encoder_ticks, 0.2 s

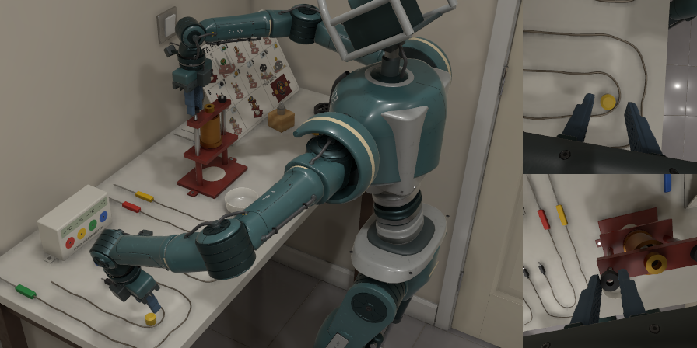R joints 100 4 -93 59 -80 94 54, 544 2 1109, 0 0 -100, 1 -100 0, 23. L joints 95 87 -119 91 -69 70 -104, 344 470 914, -6 -34 -94, -99 17 0, 40. Torso joints 464. Base. Camera -448 1280 2021, 43 -70 -57, -85 -52 0
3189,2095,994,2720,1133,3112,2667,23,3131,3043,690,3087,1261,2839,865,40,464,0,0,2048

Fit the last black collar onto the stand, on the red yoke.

3178,2097,989,2727,1127,3101,2670,13,3131,3043,690,3087,1261,2839,865,40,464,0,0,2048
